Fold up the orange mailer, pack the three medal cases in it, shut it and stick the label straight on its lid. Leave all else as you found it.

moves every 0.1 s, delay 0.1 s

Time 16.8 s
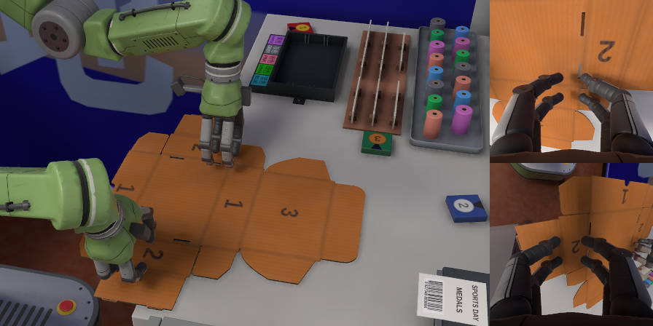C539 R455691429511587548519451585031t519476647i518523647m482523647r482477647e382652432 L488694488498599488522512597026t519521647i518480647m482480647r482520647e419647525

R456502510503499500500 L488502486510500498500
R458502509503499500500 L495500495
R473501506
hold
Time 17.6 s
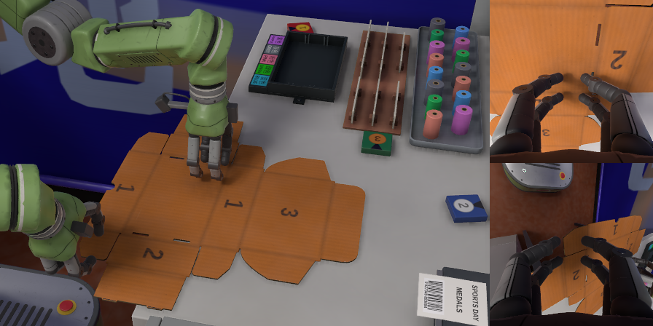C539 R437692433511585552519447583031t519476647i518523647m482523647r482477647e364654439 L484695484500600500522500598026t519521647i518480647m482480647r482520647e417647519

R500516504 L499509502
R500520504 L500511503
R501519505 L500511503
R502511512
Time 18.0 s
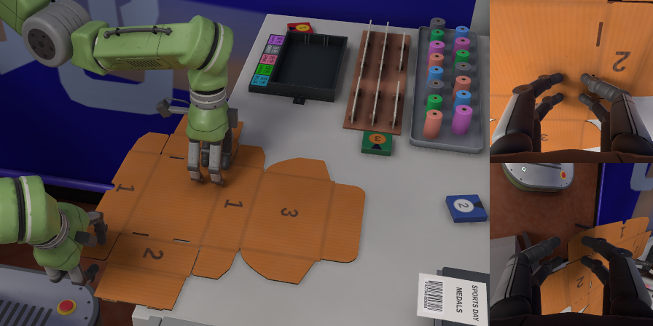C539 R437699434511585552518447583031t519476647i518523647m482523647r482477647e364656439 L484698484501600500522500598025t519521647i518480646m482480647r482520647e417648519

R503500519 L499507502i500499500m500499500r500501500
R504487517499500500500
R503479512498500500500
R503477512497500501500 Lt499500500i500499501
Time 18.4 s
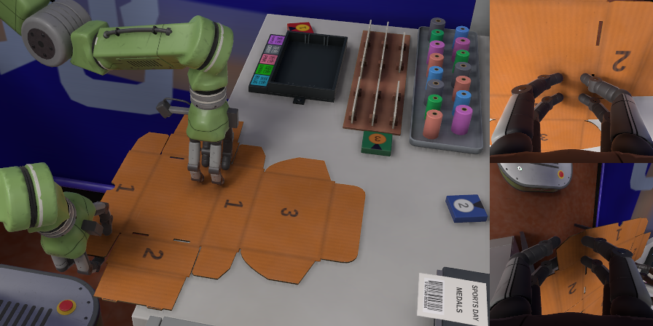C539 R438697440511585551519448583031t519476647i518523647m482523647r482476647e363658441 L484698484501600500522500598025t519521646i518479646m482479646r482520646e417648519

R503479516497500501500
R504482519496500501500t500501500 Lr500502500
R505487522496499501500 Lr500502501
R506491525497499501500t500502500r500502500 Lm500499501
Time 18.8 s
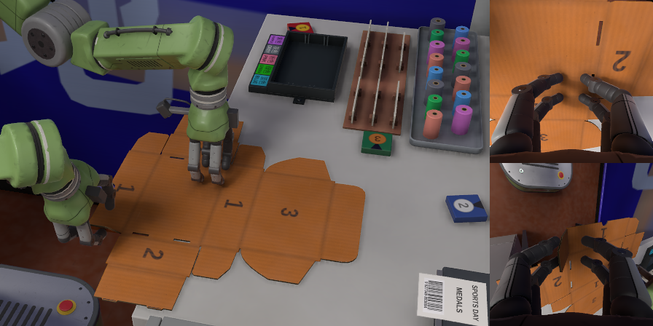C539 R439689447510588546519453586031t519476647i518523647m482523647r482476647e363656441 L484698484501600500522500598025t518521646i518479646m482479646r482520646e417648519

R505497525498500500500 Lt500501501
R505503525499500500500 Lr500502501
R505507524
R505513521 Li500498502
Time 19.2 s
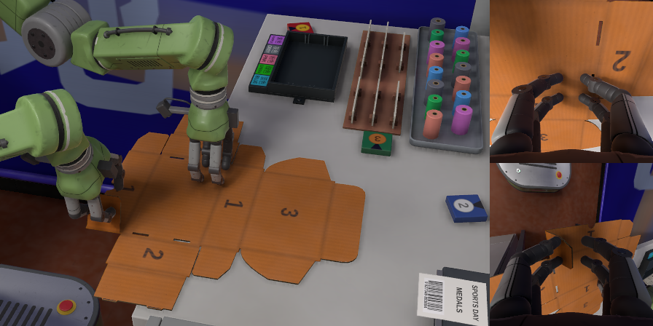C539 R442689457509590543519456588030t519478647i518523647m482523647r482477647e364657443 L485698484501600500522500598025t518521646i518479646m482479646r482520646e417648519

R503516517 Lm500498501
R502511510t500499500 Lr500503501
R500501501499500500500 L497505503t500503501i500496502m500496501r500505501
R498484487496500500500 L493494508499500501500t500504501i500495502e495506506
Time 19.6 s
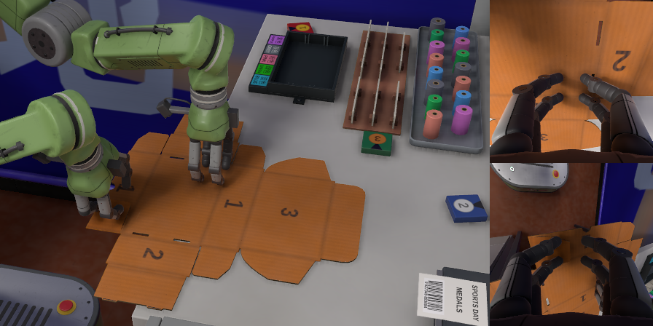C539 R443693463509590543519456588030t519478647i518523647m482523647r482478647e364659443 L485698484500600500522500598025t518521647i518480647m482479647r482521647e417648519

R497470477493500501500r500499500 L487482515496500501500t500504500i500495501m500496500
R503465479491500502500 L480481524490500501500t500501500i500498500m500499500r500501500
R514469487490500502500 L471491532485500503500t500499499i500501498m500501499r500499499
R528481493489500502500 L467497536483500504500r500498499
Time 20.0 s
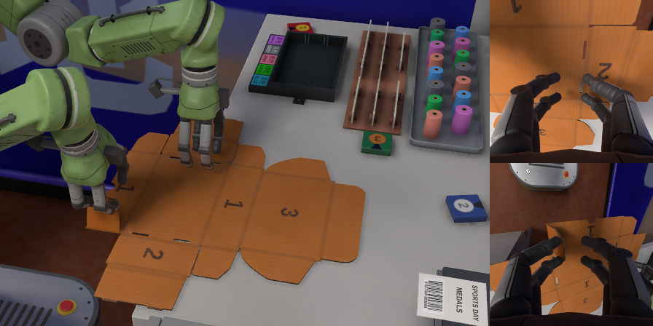C539 R444682455507594534520466592030t519477647i518523647m482523647r482477647e367654443 L478693491499599490522510597033t518524647i518475648m482476647r482525647e412651525

R537496496489500503500 L468499536483500504500
R540507497490500502500e536482503 L469500536483500505500e482505515
R539514497490500501500 L469500536483500505500
R535520498490500501500 L467500536483500504500
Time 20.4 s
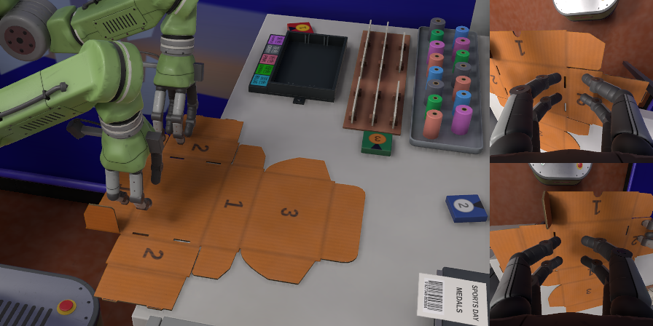C539 R460682452503598519521481596030t519477647i518523647m482523647r482477647e383645443 L465692506493593465520536591030t518523646i518477646m482477646r482523646e398655537

R531524498490500501500 L468500533484500504500
R530527497489501501500 L480500521490500503500
R528528497490501501500 L492502507
R518526498494500500500 L498509500
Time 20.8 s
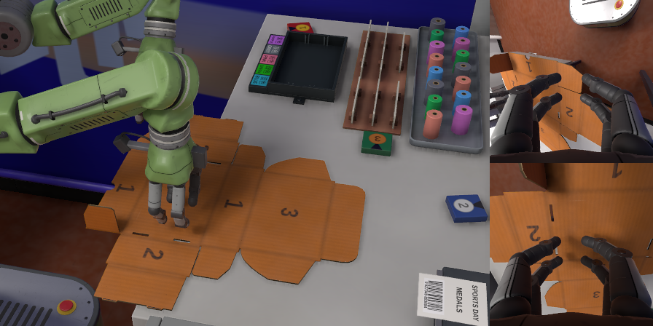C539 R473692451499600504522497598030t519477647i518523647m482523647r482477647e397643446 L455692517490585448518553583030t518523646i518477646m482477646r482523646e387656542

R506522499 L500516498500501500500
R499513499 L499520498
L497519496
L496510489
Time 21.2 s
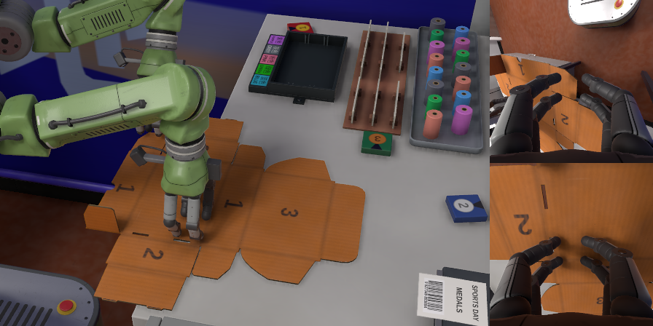C539 R477698451500600500521500598030t519477646i518523646m482522646r482478646e401644447 L454699516489585448519553583030t518523646i518477646m482477646r482523646e386658542

L497499482
Rm500501501 L497488483502500500500
Ri500500501r500499501 L497479487503500499500
L497476488503500499500
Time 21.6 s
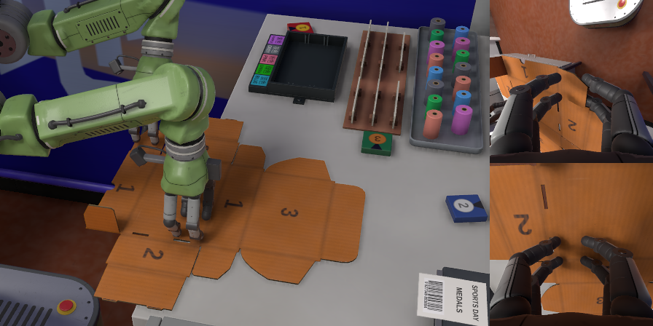C539 R477698451500600500521500598030t519477646i518523646m482522646r482478646e401644447 L453697510489586450519551584031t518523646i518477646m482477646r482523646e385659541

L496479485503500500500
Rm500502501 L495483481503500500500t500499500
L495486478503500499500r500498500
Ri500501501 L495492476503500499500t500497499i500504499m500504499r500495499
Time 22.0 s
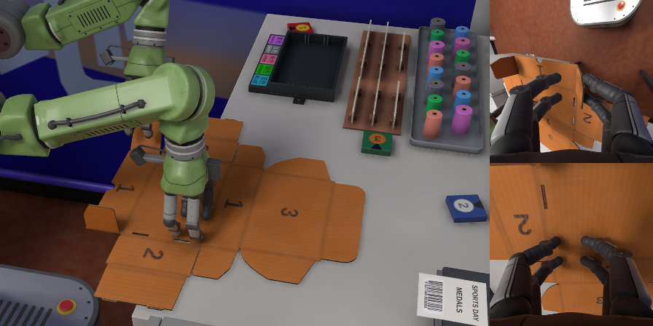C539 R477698451500600500521500598030t519477647i518523646m482522646r482477646e401644447 L452689503490588454519547586031t518524647i518477646m482477646r482524647e385656540

Rr500498501 L495497474503500500500t500493498i500509498m500509498r500490497
L495502475t500491497i500512496m500513496r500487496
L494507476t500497499i500505499m500505499r500494498
Rt499500500m500503501 L495513479t500506502i500493502m500492502r500506502
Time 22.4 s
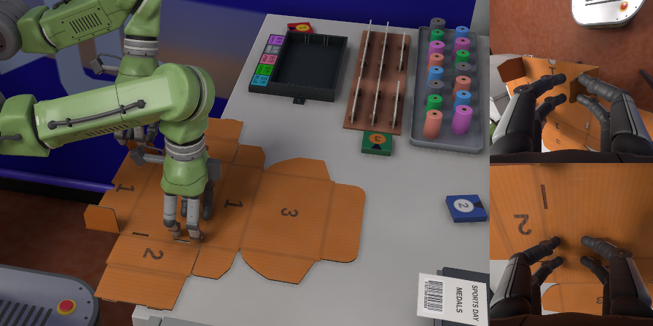C539 R477698451500600500521500598030t519477646i518523646m482522646r482478646e401644447 L450688493491590458519543588014t518516644i518486643m482487644r482515644e385656538

L496516483r500511503
L497511491r500511503
R497505499t500499500i500503501m500505501r500496501 L499502499501500499500i500497501r500504501
R498491496502499500500 L502489509506500498500
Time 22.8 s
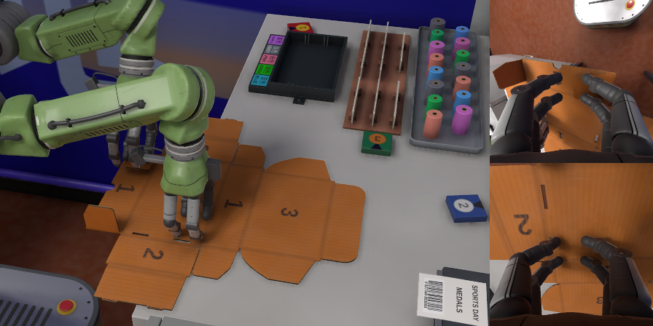C539 R477698451500600500521499598030t518477646i518523646m482522646r482478646e401644447 L448693487491590458519543588029t518523647i518478646m482478646r482524647e384658538

R499475491504497499500t501498500i500503501m500505501r500495501 L503481518512500497500t500497500i500502500m500502500r500497500
R503473483508495496500i500501500m500501500r500499500 L504486524516500496500t500495500i500505500m500504500r500495500
R504484475511492494500i500500499m500498499 L504496526516500496500t500495500r500495500
R505492470513491494500i500499499r500502499 L503502519512500498500t500495500i500504500m500504500r500495500
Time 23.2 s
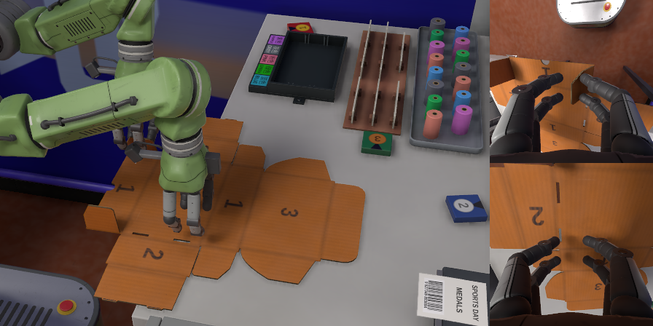C539 R478690446504600509515490598034t519475646i518525647m482527647r482474647e400642444 L451688496495597474521526594023t518519647i518480646m482480646r482521647e385655537

R507495468514491494500 L503502511507500499500t500495500i500505500m500504500r500495500
R508496468513491494500 L503502508505500499500t500495500m500504500r500495500
R507497469513491494500 L502503508505500499500t500495500i500505500m500504500r500495500
R506496469513491493500 Lt500495500i500505500m500504500r500495500
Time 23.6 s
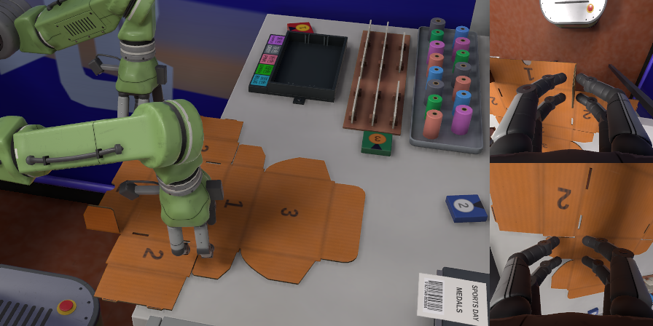C539 R482688433510595529500470596034t519475646i518525646m482525646r482475646e401642434 L452690501497599485521515596012t518513647i518485646m482484646r482515647e386654537

R506497471512491494500 Lt500495500i500505500m500504500r500494500
R503503482508495496500 Lt500495500i500505500m500504500r500494500
R500509495t500501500 Lt500495500i500505500m500504500r500494500
R498512501 Lt500499500i500505500m500504500r500494500
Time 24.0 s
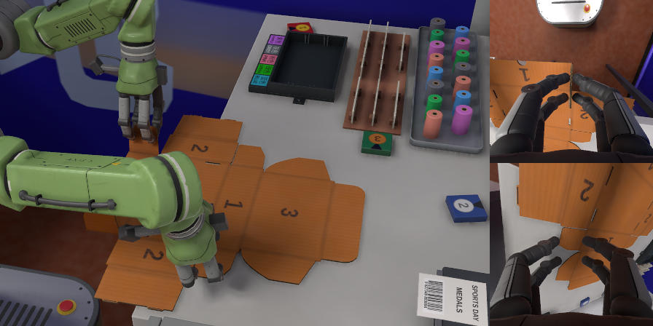C539 R484688423512589545488457589034t519475646i518525646m482525646r482475646e405639425 L452690502497599487521514597001t518508647i518491647m482489646r482509647e386654537

R497511502499500500500 Li500500499m500504500
R497511501 Li500500499m500505500r500499499
R498511501 Lt500493497i500509496m500506497r500491495
R499507500 Lt500488495i500517493m500513493r500484492
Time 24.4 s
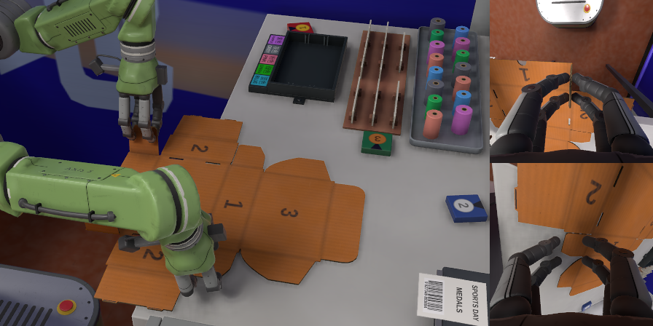C539 R483693424512589544488457590033t519476646i518525646m482525646r482475646e404641425 L452690502497599486521514597001t518508647i518490647m482491647r482507648e386654537

Lt500485492i500522489m500519489r500478488
Lt500486493
Lm500518491r500479489
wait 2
L496505501499500494500
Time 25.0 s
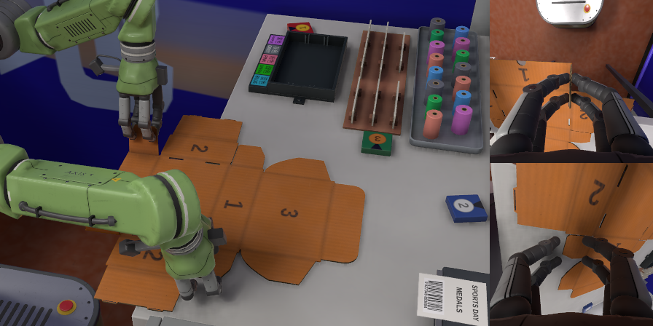C539 R483695423512589544488457590033t519476646i518525646m482525646r482475646e404641425 L452690502497599487521514597000t518505646i518492646m482492646r482506647e386654537

L494511502498500488500e474514509
R499499501 L493514502497500486500
L494514502497500486500
R500499501500499500500 L494514501497500486500
